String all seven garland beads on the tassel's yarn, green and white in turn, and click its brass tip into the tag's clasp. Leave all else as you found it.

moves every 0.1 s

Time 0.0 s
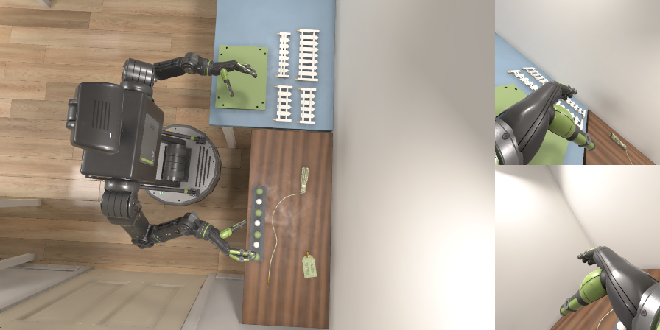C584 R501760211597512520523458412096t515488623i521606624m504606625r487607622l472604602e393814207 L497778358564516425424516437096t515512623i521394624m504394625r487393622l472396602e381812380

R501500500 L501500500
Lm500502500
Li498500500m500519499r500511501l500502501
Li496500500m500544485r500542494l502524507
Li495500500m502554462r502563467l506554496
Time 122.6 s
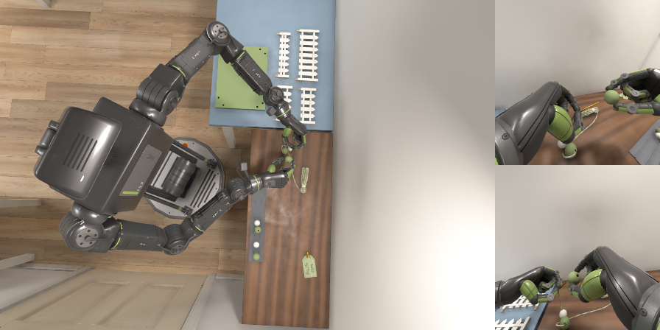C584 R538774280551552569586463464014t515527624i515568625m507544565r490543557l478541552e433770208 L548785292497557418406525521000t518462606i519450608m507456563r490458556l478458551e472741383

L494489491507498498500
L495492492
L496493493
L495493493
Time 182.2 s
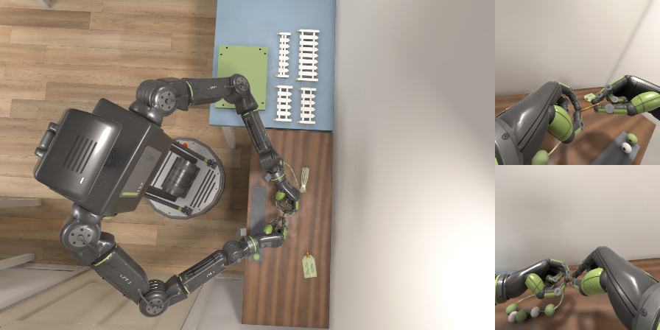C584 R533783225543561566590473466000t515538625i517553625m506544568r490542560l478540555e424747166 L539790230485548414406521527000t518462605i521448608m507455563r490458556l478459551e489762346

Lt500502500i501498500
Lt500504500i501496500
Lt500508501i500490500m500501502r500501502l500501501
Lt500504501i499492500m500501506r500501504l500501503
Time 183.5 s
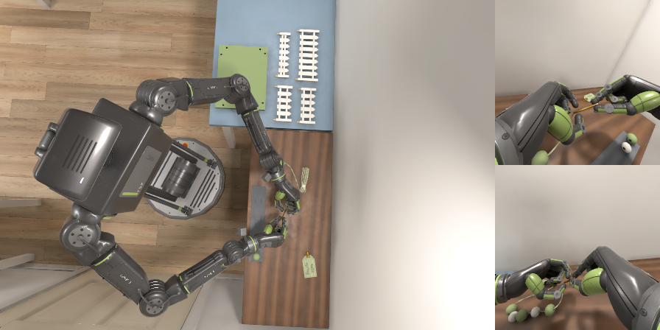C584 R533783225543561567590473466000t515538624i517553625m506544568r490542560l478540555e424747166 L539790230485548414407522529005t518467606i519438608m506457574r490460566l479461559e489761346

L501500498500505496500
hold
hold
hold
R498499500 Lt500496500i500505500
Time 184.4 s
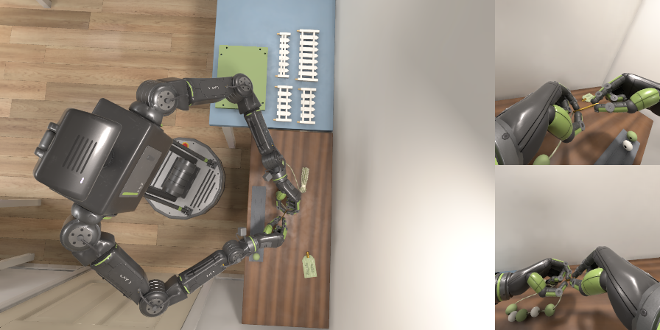C584 R533783225543561567590473466000t515538625i517553625m506544568r490542560l478540555e424747166 L539790229483549414408524532000t518463607i519446608m506457574r490460566l479461559e492759345

Lt500501500i501504500
Lt500500498i500502498r500500499
Lt501495496i501504496m500500497r500500497l500500498
Lt501491495i501506495l501500497
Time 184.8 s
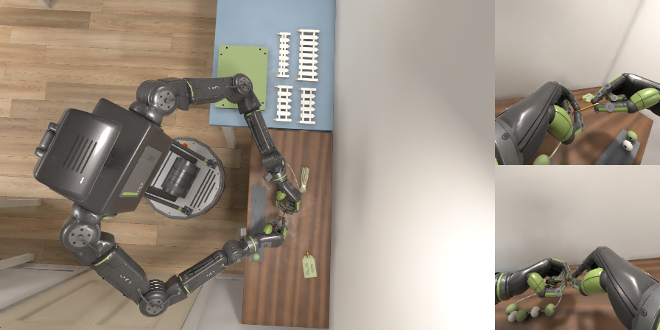C584 R533783225543561567590473466000t515538625i517553625m506544568r490542560l478540555e424747166 L539790229483549414408524532000t518463605i520448607m506457572r490460564l478461558e492759345

Lt501493496m500500497r500500497
Lt501492497i501507497m500500497r500500497l501499498
Lt501493497m500500497r500500497l500500498
Lt500495498i500506497m500500497r500500497l500500498
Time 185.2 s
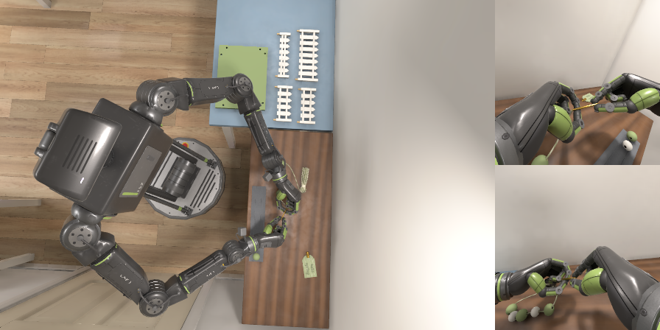C584 R533783225543561567590473466000t515538625i517553625m506544568r490542560l478540555e424747166 L539790229483549414408524532000t518460604i521450606m506457568r490460561l479460555e492759345

Lt500498500i499503499m501500497r500500497l500500498
Lm501500497l500499498
Li500503499m500500497r500499498l500499498
Lm500499498
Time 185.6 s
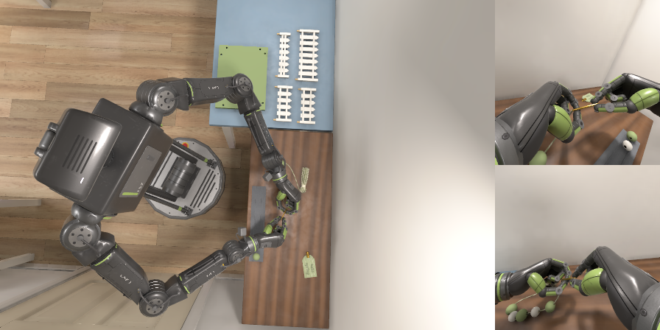C584 R533783225543561567590473466000t515538625i517553625m506544568r490542560l478540555e424747166 L539790229483549414408524532000t517460605i520450607m507456565r490460558l478459552e492759345

Lt500497499i500503498r499499499l500499499
Lr499498499
Lt501496498i501504497m500499499
Lt501495498i501505497l500500499
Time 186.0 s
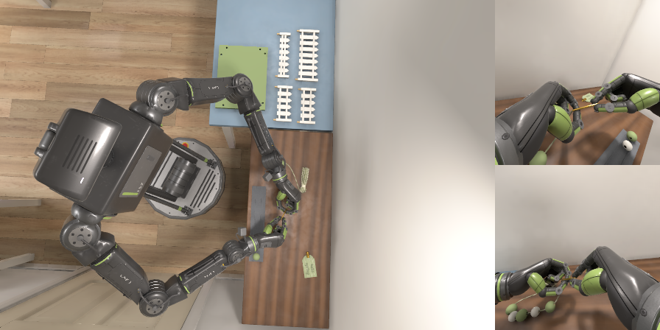C584 R533783225543561567590473466000t515538625i517553625m506544568r490542560l478540555e424747166 L539790229483549414408524532000t517460605i520450607m507455563r490458557l478458552e492759345

Lt501494497i501506496r500499499
Lt501493497i501507496
Lt502492496i502508495
hold
Lt501494498i500505497
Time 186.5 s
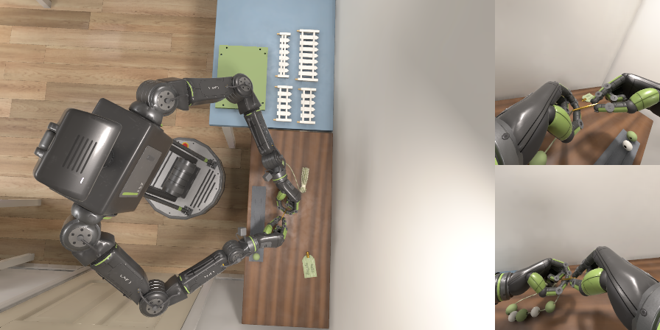C584 R533783225543561567590473466000t515538625i517553625m506544568r490542560l478540555e424747166 L539790229483549414408524532000t517460605i519450607m507455563r490457556l478459551e492759345

Lt502497499i501503498
Lt501497499
hold
Lt501496498i500504497
Lt501495498i500505497
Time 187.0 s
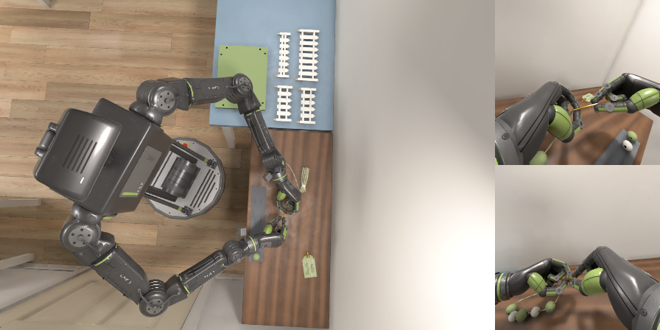C584 R533783225543561567590473466000t515538625i517553625m506544568r490542560l478540555e424747166 L539790229483549414408524532000t517460606i520449608m507455563r490457556l478459551e492759345

Lt501497498i500503497m500501501r500500501l500500501
Lt501502500i500497499m500500502r500500503
Lt501507502i499491500m500503507r500502507l501502505
Lt501508503i499490501m500501506r500502508l501502507
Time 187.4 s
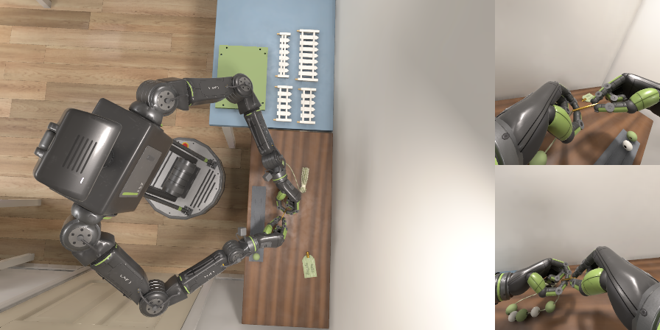C584 R533783225543561567590473466000t515538625i517553625m506544568r490542560l478540555e424747166 L539790229483549414408524532000t517462606i519446607m507456566r490458559l478459553e492759345

Lt500506501i499493501
Lm499499505r500501503l500500504
hold
Lm500500502r500500501
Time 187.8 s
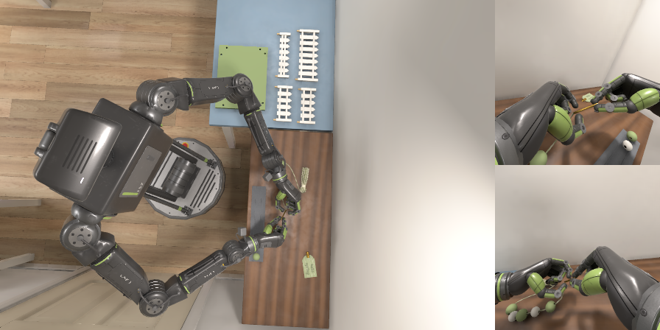C584 R533783225543561567590473466000t515538624i517553625m506544568r490542560l478540555e424747166 L539790229483549414408524532005t518468607i518439608m506457573r490460566l478461559e492759345

Lm500500501
Lm500500501
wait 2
L499498502500502498500
L500497503499503497500
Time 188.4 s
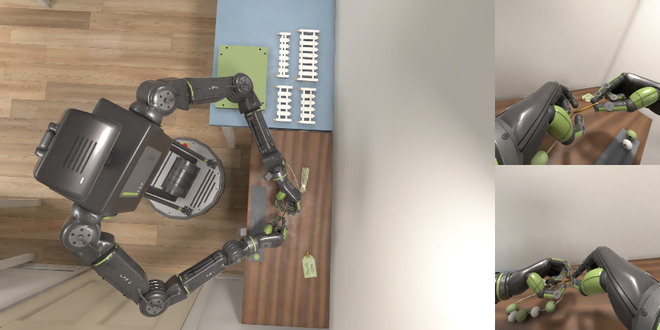C584 R533783225543561567590473466000t515538624i517553625m506544568r490542560l478540555e424747166 L539790230482549414409526533005t518468607i518438608m506457574r490460566l478461560e492758346

L501497503
hold
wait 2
Lt500495500i501506500
hold
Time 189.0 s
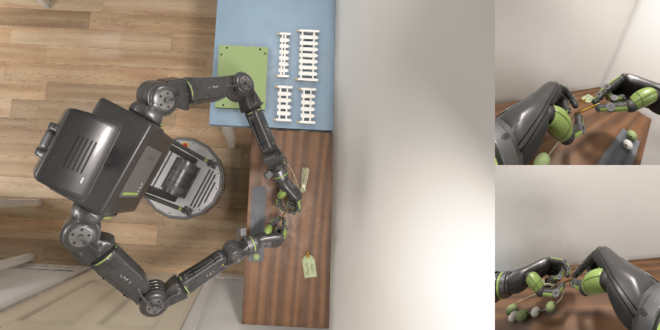C584 R533783225543561567590473466000t515538624i517553625m506544568r490542560l478540555e424747166 L539790230482548414410527534004t518467607i518440608m506457574r490460566l478461560e493757346

Li501506500
Li500506499
Li500505499
Lt500503499i500501499
